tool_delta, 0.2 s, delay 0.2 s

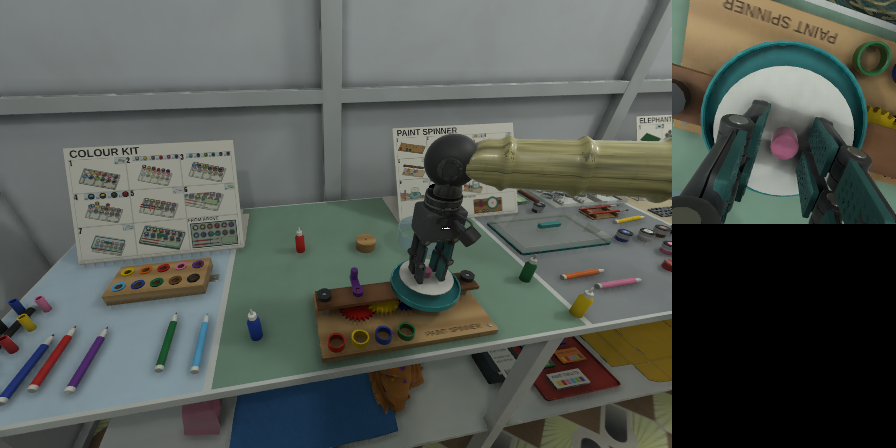R 189 402 456, 0 100 0, -98 0 -18, 34. Base. Camera 1305, 0 54 84, 100 0 0

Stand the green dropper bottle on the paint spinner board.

R500497490500500501504 B500500500
